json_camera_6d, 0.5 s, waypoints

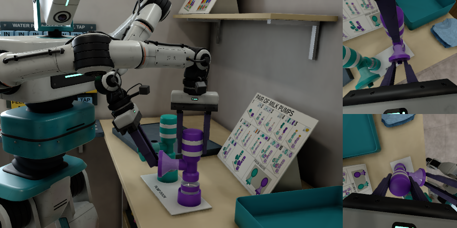R 59 100 1053, -3 97 25, -100 -4 4, 60. L -54 134 1067, 47 86 20, -4 25 -97, 29. Base. Camera 529, 3 -97 -25
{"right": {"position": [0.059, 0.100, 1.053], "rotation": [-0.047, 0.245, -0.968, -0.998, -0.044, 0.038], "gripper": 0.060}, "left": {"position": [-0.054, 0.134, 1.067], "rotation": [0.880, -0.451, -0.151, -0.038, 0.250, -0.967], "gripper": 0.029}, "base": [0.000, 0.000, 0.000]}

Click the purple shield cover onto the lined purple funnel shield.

{"right": {"position": [0.059, 0.100, 1.053], "rotation": [-0.020, 0.245, -0.969, -0.999, -0.037, 0.011], "gripper": 0.047}, "left": {"position": [-0.075, 0.096, 1.058], "rotation": [0.881, -0.449, -0.151, -0.039, 0.250, -0.968], "gripper": 0.029}, "base": [0.000, 0.000, 0.000]}
